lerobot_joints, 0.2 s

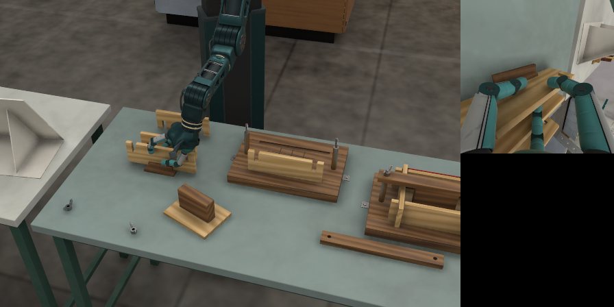R joints 37 26 63 -8 -70 111, 393 -385 66, -40 -59 -71, -76 -23 61, 40, tips 0 -28 153, 25 14 153, -25 14 153. Torso joints 770. Base. Camera 1703 -528 1133, -74 21 -64, 29 96 -3
{"j1.pos": 37.0, "j2.pos": 25.8, "j3.pos": 63.3, "j4.pos": -8.1, "j5.pos": -70.0, "j6.pos": 110.9, "grip.pos": 27, "thumb_x.pos": 0.0, "thumb_y.pos": -28.4, "thumb_z.pos": 152.5, "index_x.pos": 24.7, "index_y.pos": 14.3, "index_z.pos": 152.8, "middle_x.pos": -24.8, "middle_y.pos": 14.3, "middle_z.pos": 152.9, "t1.pos": 769.7, "forward.pos": 0.0, "left.pos": 0.0, "turn_left.pos": 0.0}

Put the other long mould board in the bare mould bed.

{"j1.pos": 37.1, "j2.pos": 25.8, "j3.pos": 63.3, "j4.pos": -8.1, "j5.pos": -70.1, "j6.pos": 110.9, "grip.pos": 15, "thumb_x.pos": 0.0, "thumb_y.pos": -17.4, "thumb_z.pos": 152.5, "index_x.pos": 14.7, "index_y.pos": 8.3, "index_z.pos": 152.8, "middle_x.pos": -13.8, "middle_y.pos": 8.3, "middle_z.pos": 153.0, "t1.pos": 769.7, "forward.pos": -0.1, "left.pos": 0.0, "turn_left.pos": 0.0}
